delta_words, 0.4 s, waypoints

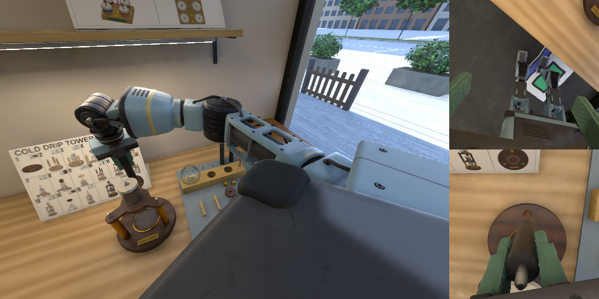R -338 377 403, -11 99 13, 79 0 61, 24. L -323 166 -24, 0 100 0, 64 0 77, 110. Base. Head -50 38. Camera 635, 0 62 79, 100 0 0

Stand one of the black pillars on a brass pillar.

R right 1 up 1 near 1 tipright 1 open 14 L right 0 E500500
